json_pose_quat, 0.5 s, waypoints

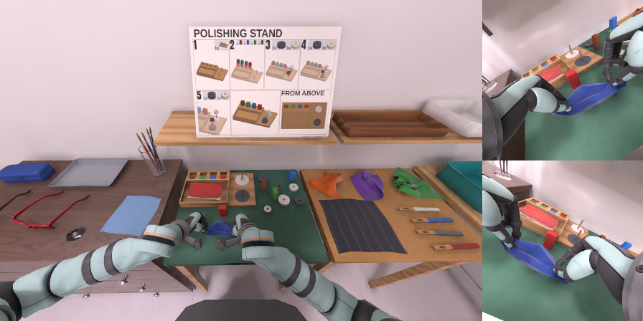R 376 28 75, 3 37 -93, 100 -10 0, 0, tips 14 34 103, 14 45 103, 6 38 53. L 378 125 76, 0 -34 -94, -100 -1 1, 0, tips 13 -36 105, 13 -48 105, 5 -38 53. Base. Head 0 37. Camera 140 1 642, 72 0 -69, 0 -100 0
{"right": {"position": [0.376, 0.028, 0.075], "rotation": [0.128, -0.727, -0.659, -0.140], "gripper": 0.000, "thumb": [0.014, 0.034, 0.103], "index": [0.014, 0.045, 0.103], "middle": [0.006, 0.038, 0.053]}, "left": {"position": [0.378, 0.125, 0.076], "rotation": [0.124, 0.700, -0.693, 0.121], "gripper": 0.000, "thumb": [0.013, -0.036, 0.105], "index": [0.013, -0.048, 0.105], "middle": [0.005, -0.038, 0.053]}, "base": [0.000, 0.000, 0.000], "head": [-0.002, 0.650]}

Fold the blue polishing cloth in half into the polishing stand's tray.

{"right": {"position": [0.386, 0.028, 0.125], "rotation": [0.128, -0.737, -0.648, -0.141], "thumb": [0.014, 0.042, 0.100], "index": [0.016, 0.039, 0.101], "middle": [0.006, 0.038, 0.052]}, "left": {"position": [0.388, 0.125, 0.126], "rotation": [0.124, 0.700, -0.693, 0.120], "thumb": [0.014, -0.052, 0.100], "index": [0.015, -0.035, 0.100], "middle": [0.005, -0.038, 0.052]}}
